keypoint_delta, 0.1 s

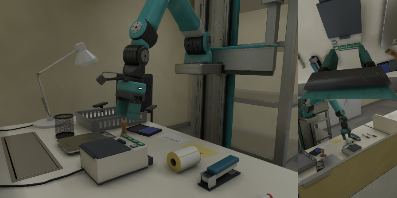R -71 157 678, -16 98 -12, -61 0 79, 58. Camera 327, 0 16 99, 100 0 0

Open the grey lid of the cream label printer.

R494525487500500498500500498
